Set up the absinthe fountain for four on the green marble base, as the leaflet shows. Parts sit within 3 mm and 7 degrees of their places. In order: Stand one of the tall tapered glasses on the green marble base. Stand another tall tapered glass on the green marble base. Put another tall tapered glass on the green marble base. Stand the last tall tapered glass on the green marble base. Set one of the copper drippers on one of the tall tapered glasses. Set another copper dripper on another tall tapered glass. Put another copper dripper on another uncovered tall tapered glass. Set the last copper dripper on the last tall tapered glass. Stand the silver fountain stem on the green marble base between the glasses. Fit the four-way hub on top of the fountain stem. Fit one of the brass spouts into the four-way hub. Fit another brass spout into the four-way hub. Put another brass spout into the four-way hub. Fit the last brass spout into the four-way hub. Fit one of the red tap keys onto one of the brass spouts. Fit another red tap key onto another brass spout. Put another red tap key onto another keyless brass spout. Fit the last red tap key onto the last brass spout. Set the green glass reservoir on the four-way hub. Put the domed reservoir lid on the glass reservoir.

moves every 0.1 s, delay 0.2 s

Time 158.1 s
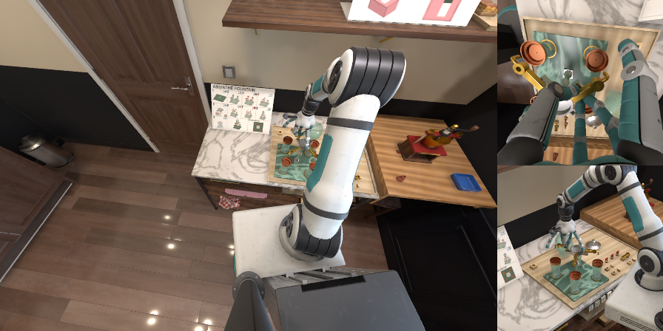C560 R574674399499600500584501554010t500486647i589471645m508510647r493511646l410471645e558548321

R501503498503501502500
R501504499
R500505499m498485493r502487493
R500505499
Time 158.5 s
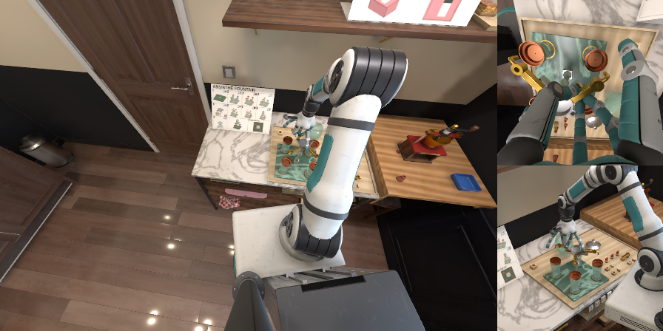C560 R574675399497600502585501553010t500486646i589471645m508510646r493510646l410471645e559548321

R500504499
R500504499
R500504499
R501504499
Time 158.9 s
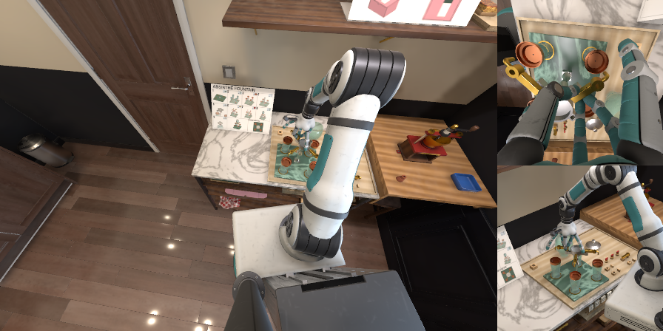C560 R574677399497600502585501553010t500486646i589471645m508510647r493510646l410471645e559548322

R501504499
hold
hold
hold
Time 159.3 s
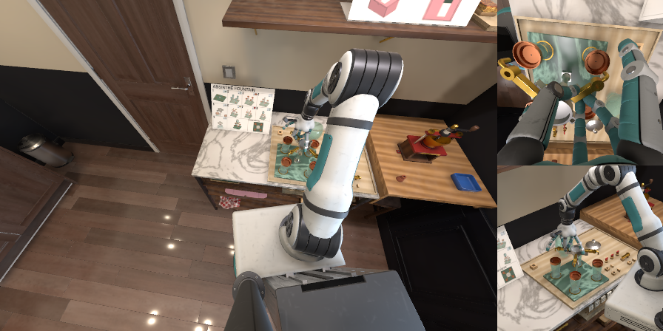C560 R574680399497600502585501553010t500486646i589471645m508510647r493510646l410471645e559550323

Rt500510495m498493496r501493497
Rt500501500m500499500r500499500
Rt500499500m501500500r500501500
Rm501501500r499501500
Rt500500499
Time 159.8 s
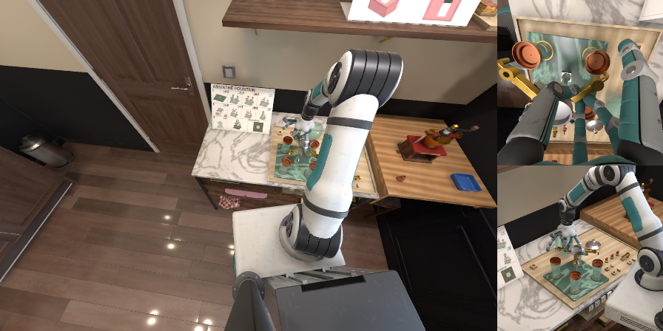C560 R574680399497600502585501553012t500485647i589471645m508511647r492511646l410471645e559550323

Rt500500499m501501499r498501499
Rt500496499i502499499m504504499r496504499l499500499
Rt500495499i512496493m504505500r495505500l488496493
Ri513496492r497504501l485495491
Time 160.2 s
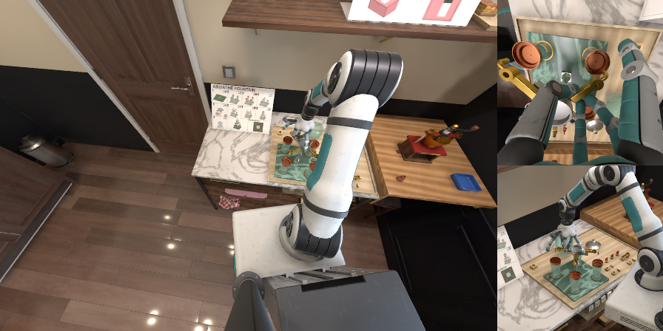C560 R574680399497600502585501553015t500483647i589471645m509512647r492512646l410471645e559550323

Rt500499500i513496492l484495490
Ri512496491m500501500l488496491
Ri511496492l491497492
Ri508497493
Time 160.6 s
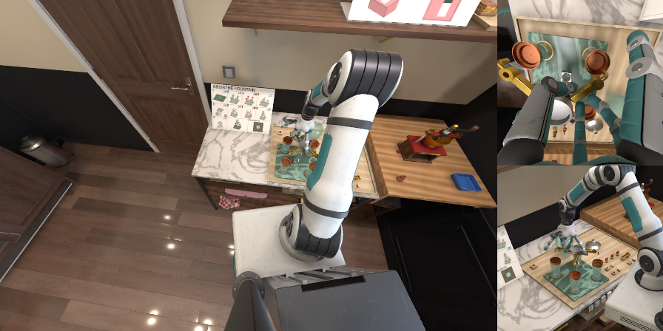C560 R574680399497600502585501553025t500479646i602467638m513516647r488517646l395466636e559550323

Ri505498495l496499496
hold
R500495499
R500487499i501500499
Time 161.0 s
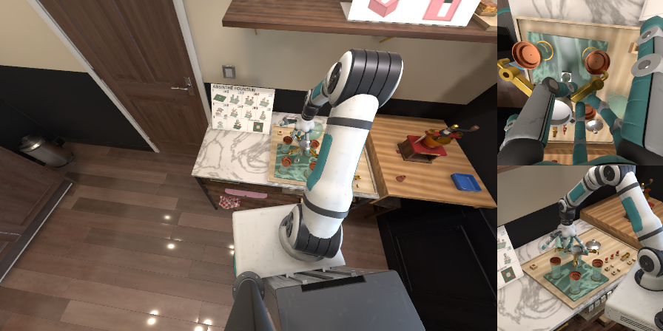C560 R574680399497600502585501553025t500480646i611464630m512517646r488517647l388464630e559550323

R503480497
R508476495
R520479490
R534487484500499500500
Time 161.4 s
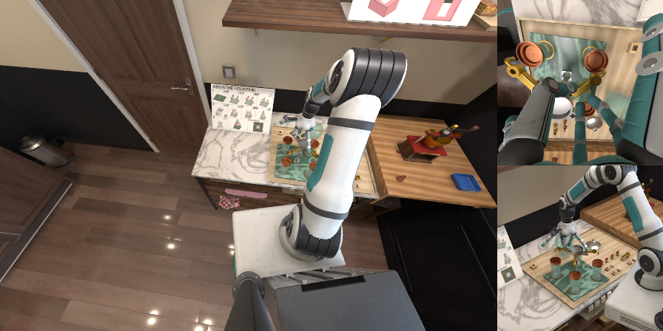C560 R574675398497600502585501553025t500480646i612464629m512517646r488517647l388464629e559547320

R545497479500496500500
R549504477500493500500
R550508477500491499500
R550509477500489499500
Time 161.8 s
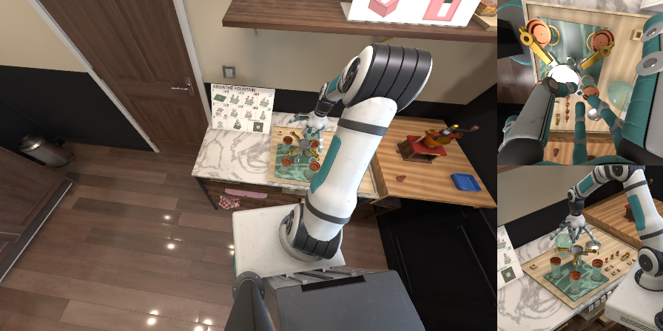C560 R590670391497600502583501556025t500480646i612464629m512517646r488517647l388464629e566544314

R549510477499488499500
R549510477499487499500
R549511477500486499500
R549510476500485499500
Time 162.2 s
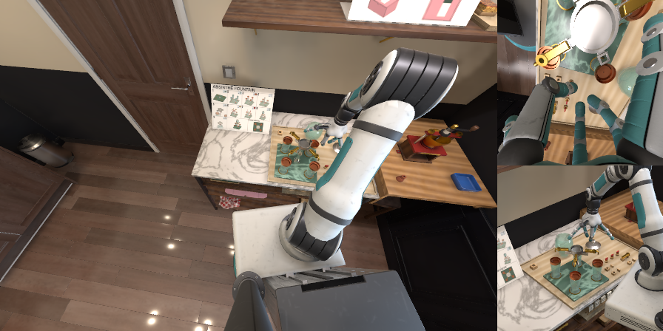C560 R612674382497600501572501569025t500480646i612464629m512517646r488517647l388464629e575547313

R548510476500485498500
R548510477500485498500
R547513478500485499500
R547518478500485499500
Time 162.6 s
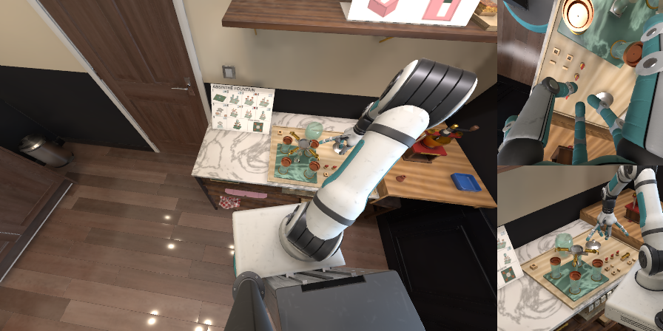C560 R633679372498600501555500584025t500480646i612464629m512517646r488517647l388464629e586551311

R543525479500486499500
R538532481500487499500
R529539485500488498500
R520546490500488498500
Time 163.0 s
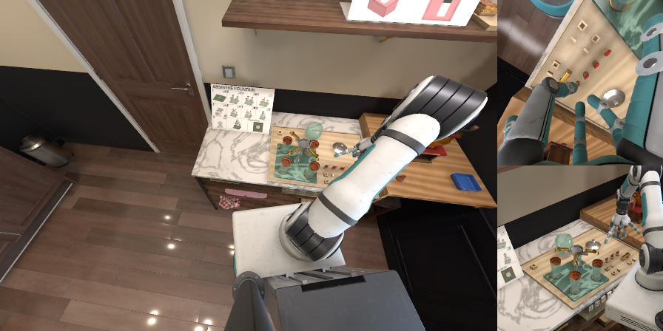C560 R653689363498600501535500594025t500480646i612464629m512517646r488517647l388464629e598561311

R510547494500490499500
R503542497500493499500
R500531499500496499500
R498520499
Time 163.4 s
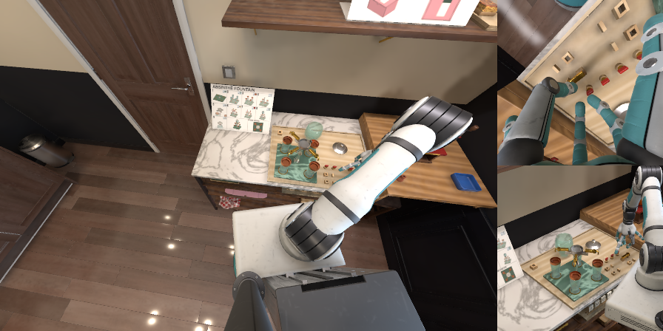C560 R660709359499600500519500598025t500480646i612464629m512517646r488517647l388464629e606574315

R498510499
hold
hold
hold
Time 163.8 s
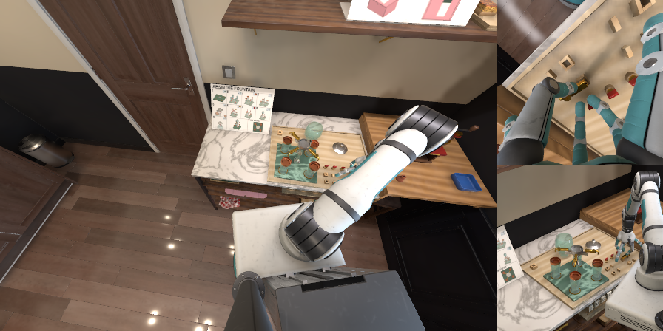C560 R660717359500600500517500599025t500480646i612464629m512517646r488517647l388464629e608578316

hold
hold
hold
R498499499
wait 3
R499506499500498500500
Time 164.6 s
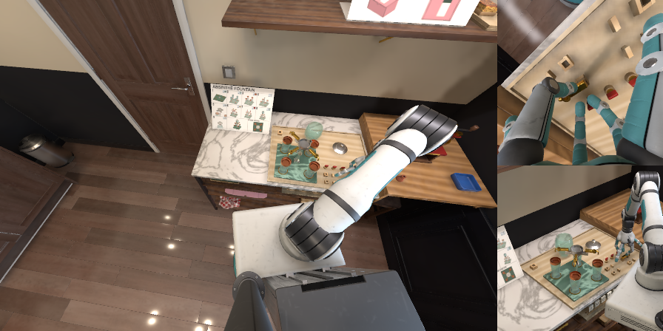C560 R660717359500600500517500599025t500480646i612464629m512517646r488517647l388464629e608578316

R499513499
R499514499500499500500
R499511499
R498506498
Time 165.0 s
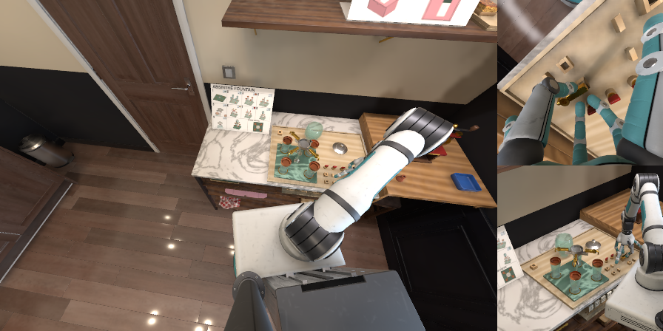C560 R660721359500600500515500599025t500480646i612464629m512517646r488517647l388464629e609581317

hold
hold
Rt500501500m499499500r501499500
Rt500504500m497496500r503496500
hold
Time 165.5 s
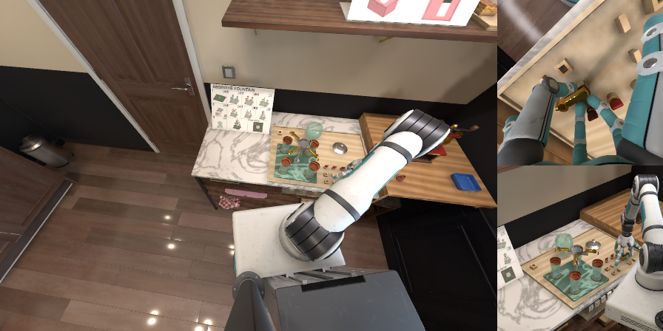C560 R660723359500600500515500599025t500480646i612464629m512516646r488517647l388464629e609582317

Rt500504500m497496500r503496500
Rt500504500m497496500r503496500
Rt500504501m497496500r503496500
Rt500500499m499499499r501499499
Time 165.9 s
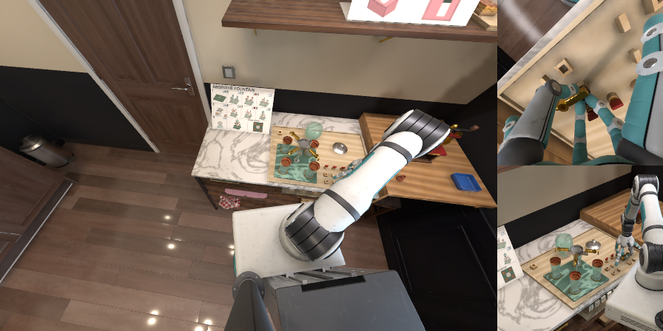C560 R660723359500600500515500599015t500484646i612464629m509513647r491513647l388464629e609582317

Rt500506496i499500501m496495496r503494496l502500502
Rt500512491i497501503m493490492r506490492l504501504
Rt500517490i495502504m492487491r508487491l506502505
Ri494502505m493488492r508488492l506502505
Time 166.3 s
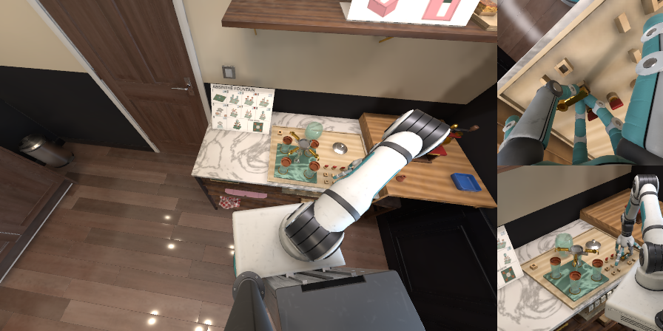C560 R660723359500600500515500599012t500485646i612464630m507511646r492511646l389464630e609582317

Rt500515491i494502505r507489493l506502505
Ri494502505l506502505
Ri494502504m494488493l506502504
Ri494502504l506502504
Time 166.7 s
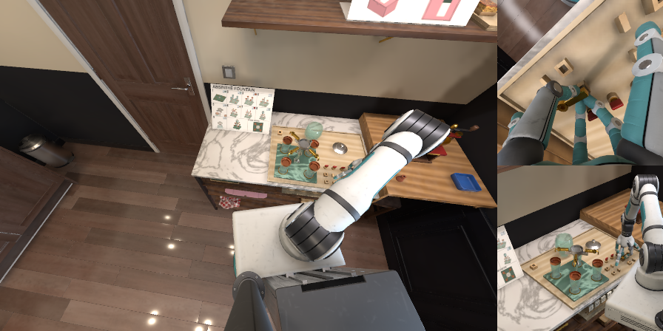C560 R660723359500600500515500599010t500486645i605466635m507511645r493511646l395466636e609582317

R500498499i494502504l506502504
R500492499i494502504l507502504
R499486499
R498478500500498500500i494502503r506488492l506502503
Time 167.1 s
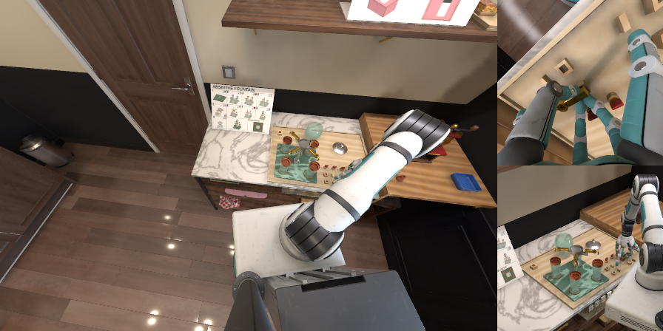C560 R660722359500600500515500599010t500486645i598468640m507511646r493511646l403468641e609582317

R496471501500497500500i494502503m495488492l506502503
R490461504500494500500
R482455507500491500500
R474455512500489499500i497501502m495488493r505488493
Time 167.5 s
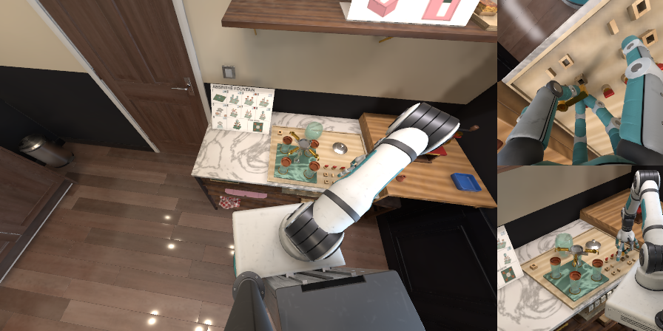C560 R658710360500600500510500600010t500486645i592470643m507511645r493511646l410470644e605573315

R468460516500488499500
R463465518500487500500
R460468519500486501500
R458471521500485500500
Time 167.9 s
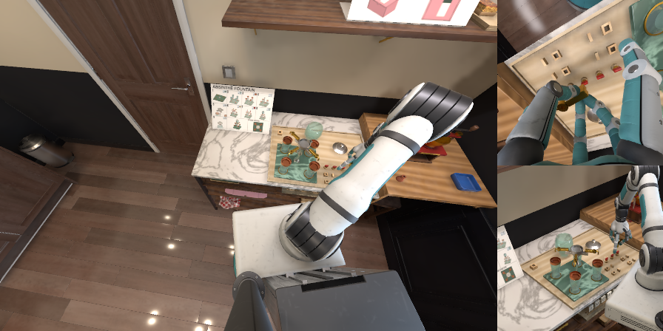C560 R645693367501600500492500600010t500486645i589471645m507511646r493511646l411471645e593559314

R458472521500485500500
R457473521500485500500
R457473521500485500500
R458474521500486500500
